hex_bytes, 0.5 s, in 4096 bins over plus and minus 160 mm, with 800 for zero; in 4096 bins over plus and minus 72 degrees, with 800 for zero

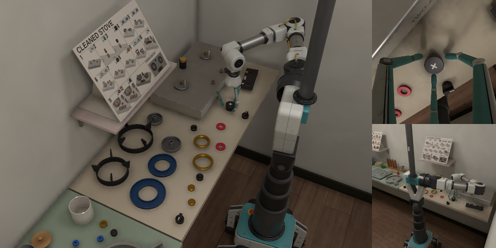R 228 1411 1561, 0 100 0, 99 0 -16, 64, tips 0 -39 200, 33 19 199, -34 19 199. Base. Camera 1434, 0 70 71, 100 0 0

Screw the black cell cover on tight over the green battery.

800800800800800800BD08008807FE79D7C08018587D3801800800800
